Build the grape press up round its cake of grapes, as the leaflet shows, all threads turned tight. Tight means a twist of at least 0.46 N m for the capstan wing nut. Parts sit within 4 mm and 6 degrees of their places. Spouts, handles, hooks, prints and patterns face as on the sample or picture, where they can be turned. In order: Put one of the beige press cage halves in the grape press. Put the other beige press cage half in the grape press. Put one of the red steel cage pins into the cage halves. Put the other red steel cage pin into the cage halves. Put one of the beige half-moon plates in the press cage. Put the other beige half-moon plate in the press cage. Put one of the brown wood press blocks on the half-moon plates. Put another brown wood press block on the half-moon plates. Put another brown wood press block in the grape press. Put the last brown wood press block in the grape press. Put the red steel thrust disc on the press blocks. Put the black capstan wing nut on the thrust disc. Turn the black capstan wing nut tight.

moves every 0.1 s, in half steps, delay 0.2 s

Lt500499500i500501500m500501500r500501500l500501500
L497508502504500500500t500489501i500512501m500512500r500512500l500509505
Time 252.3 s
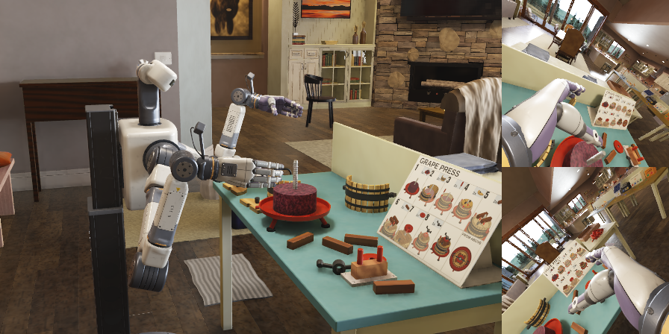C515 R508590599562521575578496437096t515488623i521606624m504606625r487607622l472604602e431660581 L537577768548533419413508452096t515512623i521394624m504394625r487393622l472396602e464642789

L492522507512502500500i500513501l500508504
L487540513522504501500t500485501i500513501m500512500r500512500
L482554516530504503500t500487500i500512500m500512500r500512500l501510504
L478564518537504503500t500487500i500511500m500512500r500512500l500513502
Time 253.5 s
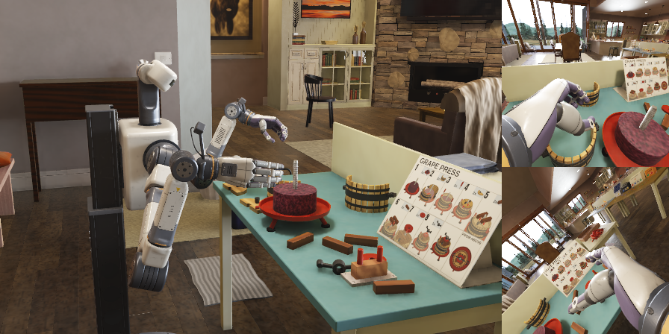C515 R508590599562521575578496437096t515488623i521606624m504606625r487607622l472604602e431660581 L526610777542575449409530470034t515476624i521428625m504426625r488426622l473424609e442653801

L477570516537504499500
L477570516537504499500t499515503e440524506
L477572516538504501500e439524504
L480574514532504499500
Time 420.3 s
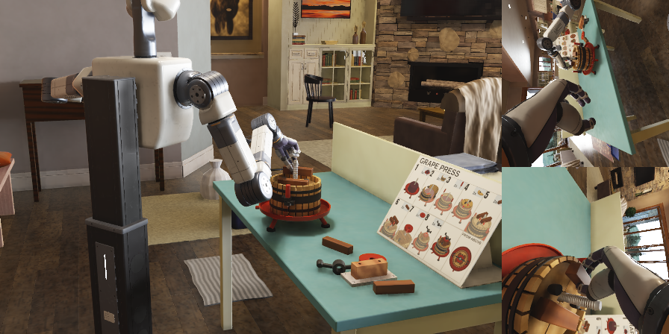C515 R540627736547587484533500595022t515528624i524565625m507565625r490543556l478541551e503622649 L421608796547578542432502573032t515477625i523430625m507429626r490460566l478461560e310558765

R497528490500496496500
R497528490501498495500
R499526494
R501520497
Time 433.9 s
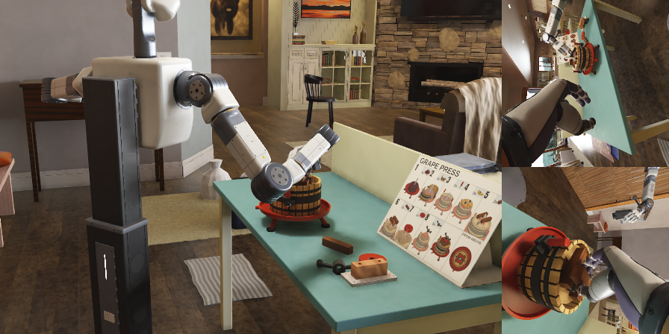C515 R546627714519578560404501529030t514525624i524571625m506570625r490543556l478542551e516608619 L421608796547578542432502573032t515477625i523430625m507429626r490460566l478461560e310558765

R499476494t501499500m500501500r500500504l501498504
R500458488498504501500r500500504
R502442485494508501500r500500502l501499503
R506446482489516502500r500500502
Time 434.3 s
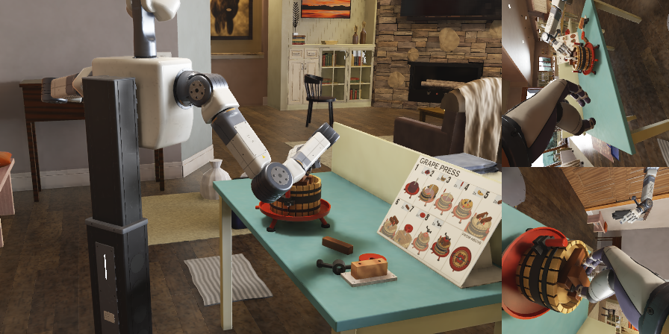C515 R546624714519578559404501529031t515524624i524570625m506570625r490541562l478540556e517607618 L421608796547578542432502573032t515477625i523430625m507429626r490460566l478461560e310558765

R511466484484526505500r500500502l500500502
R515486486483534506500i500501500
R518492487481536504500r500499501l500500502
R517492485481536504500r500499501
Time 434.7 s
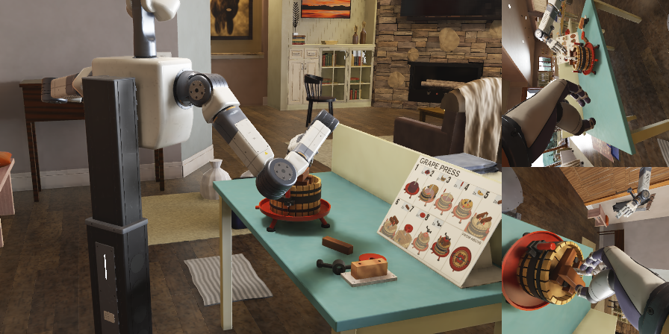C515 R548615710525583550409502542032t515523624i524570625m506571625r490541565l479539558e520603616 L421608796547578542432502573032t515477625i523430625m507429626r490460566l478461560e310558765

R516494483483536506500e502494496
R516494483484536505500
R516494483484536505500
R516494481485538502500
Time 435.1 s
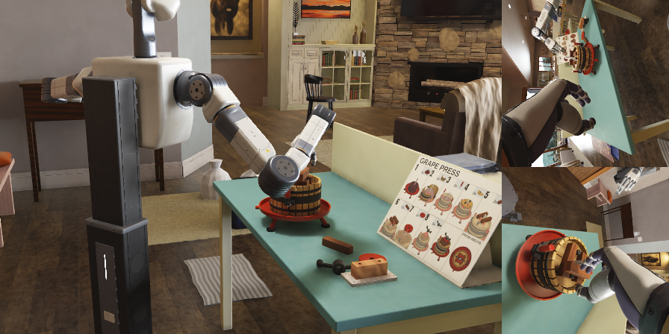C515 R551614706532589532423505563032t515523624i524571625m506571625r490540566l478539560e520602615 L421608796547578542432502573032t515477625i523430625m507429626r490460566l478461560e310558765

R516496481487538501500
R515500479488538503500
R514502480489538502500
R514504477488540500500
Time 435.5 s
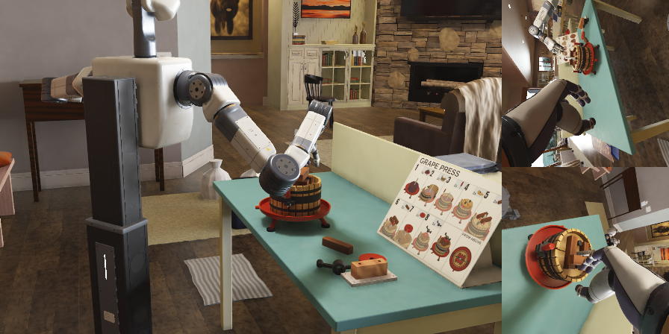C515 R555613702536592514441511580032t515523624i524571625m506571625r490540566l478539560e521600613 L421608796547578542432502573032t515477625i523430625m507429626r490460566l478461560e310558765

R514506477490540499500
R514510477493538500500
R514514477493538500500e485512498
R513518476493540497500e482516497
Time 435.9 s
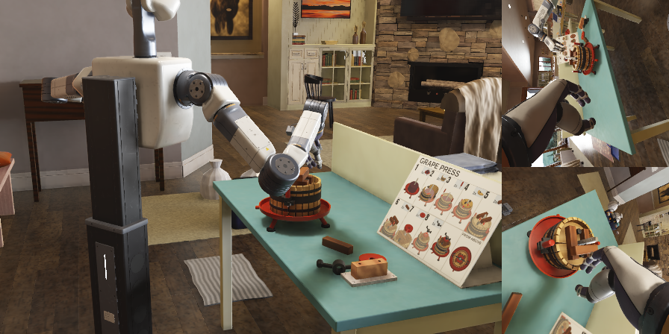C515 R558614697537593497465517592032t515523624i524571625m506571625r490540566l478539560e520600611 L421608796547578542432502573032t515477625i523430625m507429626r490460566l478461560e310558765

R513520476495540496500e479516496
R512524474495540496500
R512528474497540495500
R512534474499540494500
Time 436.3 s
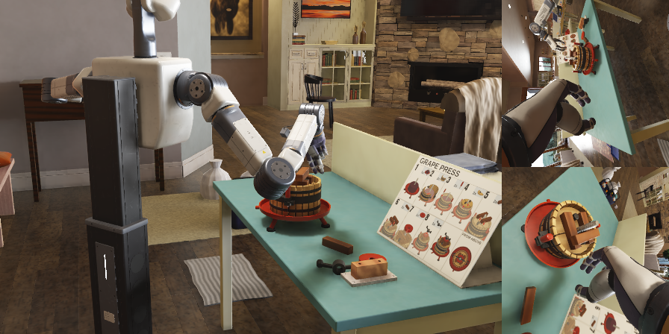C515 R560618691535592483492521597032t515523624i524571625m506571625r490540566l478539560e516603611 L421608796547578542432502573032t515477625i523430625m507429626r490460566l478461560e310558765

R511538472500538493500
R511540472499538491500
R510544470501538490500
R510548470503538489500
